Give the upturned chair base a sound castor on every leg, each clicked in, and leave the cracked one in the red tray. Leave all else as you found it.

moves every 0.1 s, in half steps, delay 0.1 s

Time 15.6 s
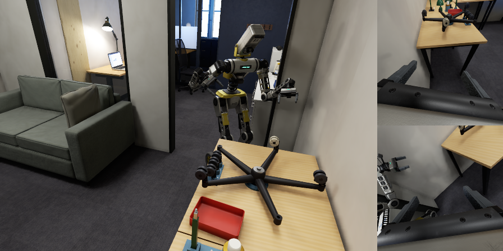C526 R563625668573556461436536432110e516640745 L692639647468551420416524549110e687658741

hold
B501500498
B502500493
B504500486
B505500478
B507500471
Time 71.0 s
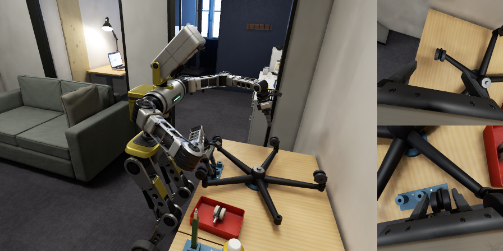C526 R536674478540591486466500406056e501612416 L620631540536593489472500404110e559587604

R505514497
hold
R500500500
R502500501500500500460
R502500501500500500460
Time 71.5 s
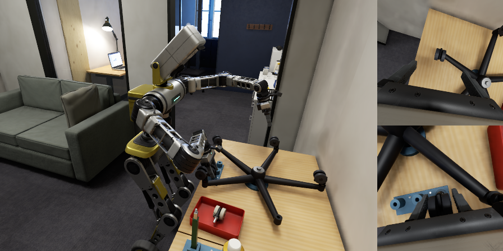C526 R538678478540591486466500406056e501613416 L620631540536593489472500404110e559587604

R500500500500500500460
R500500500500500500490
R500500500500500500490
R500500500500500500490
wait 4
R498472501e505482497
R501442498e507464491
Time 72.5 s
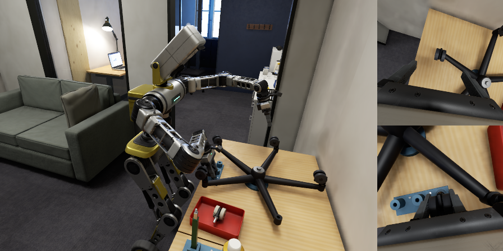C526 R538677478540591486466500406042e501613416 L620631540536593489472500404110e559587604

R508424486e498454483
R519420470e487448473
R529420456e476442466
R536428446
R545452434499502502500
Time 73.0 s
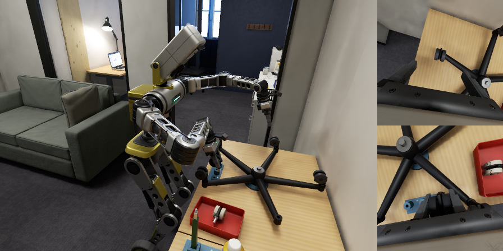C526 R542657470540591486466500406042e499601411 L620631540536593489472500404110e559587604

R554478424501502502500
R556496416501502502500
R557502414500504500500
R559502415500504500500
R558504417e486494492
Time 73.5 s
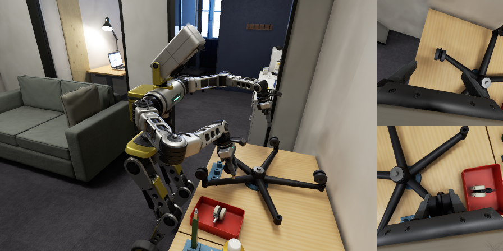C526 R557653449538591486464500407042e488595404 L620631540536593489472500404110e559587604

R556504416499502502500e495490496
R556502416499502502500
R556502416502502501500
R556504416502502501500
R556504416500502500500
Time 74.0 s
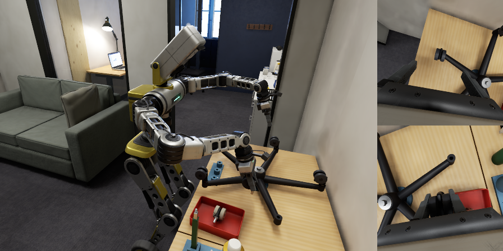C526 R572654425536592486462501407042e487595403 L620631540536593489472500404110e559587604

R555502420499502502500
R545500436
R531500455498502499500
R515500475
hold
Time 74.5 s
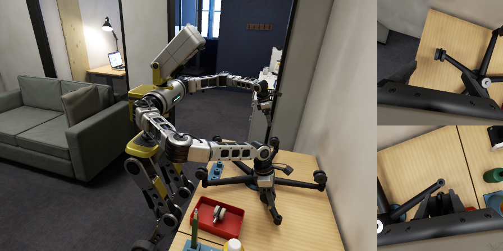C526 R584654408535593485461500408042e493596407 L620631540536593489472500404110e559587604

R502500501500500500500
R499500502
R504502499
R524506488
R543514481
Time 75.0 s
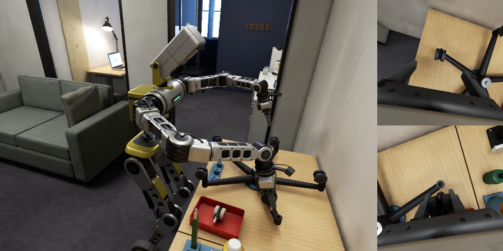C526 R585655407535593485461500408042e494596407 L620631540536593489472500404110e559587604

R538524483
R519530491
R507530496
R502528501
R500518500
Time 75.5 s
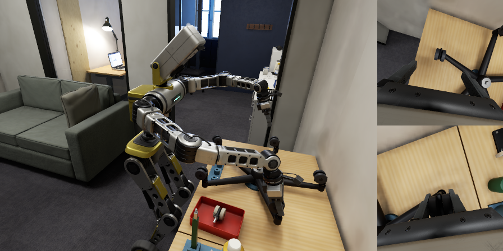C526 R592662404535593485461500408042e501600413 L620631539536593489472500404110e559587604

hold
hold
hold
R500516500
R500532500
R499538502
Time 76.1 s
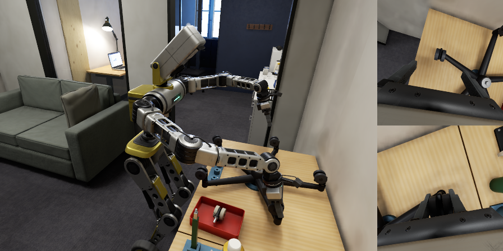C526 R592665404535592485460500408042e501602414 L620631540536593489472500404110e559587604

R500546500
R500548500
hold
hold
hold
